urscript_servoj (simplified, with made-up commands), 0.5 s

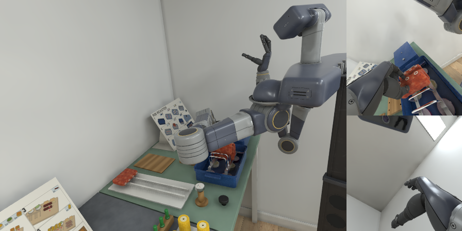R joints -35 19 25 133 -8 25 13, 334 -154 630, 66 14 74, -69 -27 67, 96, tips 15 -12 123, 21 106 124, 4 106 125, -13 107 122, -28 104 102. L joints 66 85 -98 119 97 -41 -24, 387 99 193, 7 -14 -99, -34 93 -16, 7, tips 14 -35 124, 14 -70 125, 7 -45 63, -10 -43 56, -22 -42 51. Torso joints 684. Base. Camera -214 872 694, 73 -60 -33, -66 -74 -13
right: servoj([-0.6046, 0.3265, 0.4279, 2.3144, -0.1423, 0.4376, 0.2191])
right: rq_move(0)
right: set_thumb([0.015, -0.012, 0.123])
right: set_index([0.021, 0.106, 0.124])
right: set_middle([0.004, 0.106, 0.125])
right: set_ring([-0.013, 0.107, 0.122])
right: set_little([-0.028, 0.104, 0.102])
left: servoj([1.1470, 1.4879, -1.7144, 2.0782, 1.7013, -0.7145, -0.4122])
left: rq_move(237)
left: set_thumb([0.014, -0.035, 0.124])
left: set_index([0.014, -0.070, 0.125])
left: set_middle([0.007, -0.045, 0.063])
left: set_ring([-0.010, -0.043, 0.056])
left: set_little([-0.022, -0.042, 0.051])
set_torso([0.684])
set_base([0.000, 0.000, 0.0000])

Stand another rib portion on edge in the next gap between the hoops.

right: servoj([-0.6097, 0.3183, 0.4333, 2.3140, -0.1357, 0.4462, 0.2139])
left: servoj([1.1277, 1.4154, -1.8428, 2.0383, 1.5957, -0.6290, -0.4320])
left: rq_move(255)
left: set_thumb([0.017, -0.057, 0.116])
left: set_index([0.018, -0.048, 0.119])
left: set_ring([-0.011, -0.042, 0.056])
set_torso([0.686])
set_base([0.000, 0.000, 0.0001])
